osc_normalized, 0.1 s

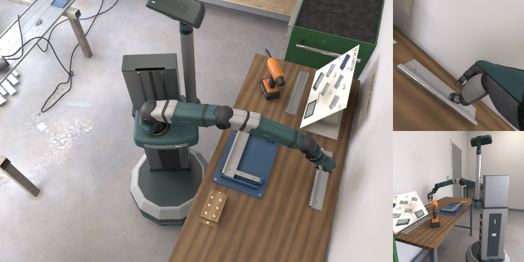R 282 765 96, -4 2 -100, 36 93 0, 11, tips 15 28 125, 15 65 126, 6 44 74. Base. Camera 955 223 1542, -53 -2 -85, 2 100 -3

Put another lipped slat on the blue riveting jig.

[-0.004, -0.003, -0.077, 0.000, 0.000, 0.000, 0.67, 0.005, -0.038, 0.000, 0.001, 0.039, 0.000, 0.000, 0.000, 0.000, 0.000, 0.000, 0.000]
